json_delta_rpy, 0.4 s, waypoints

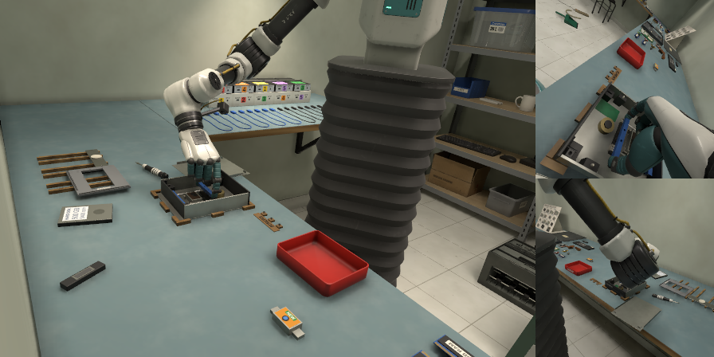R 367 -365 830, 2 2 -100, 62 79 2, 44, tips 15 8 125, 15 89 125, 6 45 62, -10 43 56, -22 41 51. Base. Camera 1129 -10 1226, -89 -24 -40, -30 95 9

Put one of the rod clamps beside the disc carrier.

{"arm": {"position": {"x": 4.2, "y": 5.3, "z": 16.0}, "grip": 0.30, "thumb": {"thumb_x": 1.0, "thumb_y": 13.9, "thumb_z": -1.0}, "index": {"index_x": 1.1, "index_y": -16.2, "index_z": -0.1}, "middle": {"middle_x": 0.0, "middle_y": 0.0, "middle_z": -0.1}, "ring": {"ring_x": -0.2, "ring_y": 0.3, "ring_z": -0.3}, "little": {"little_x": 0.4, "little_y": 0.0, "little_z": 0.0}}}
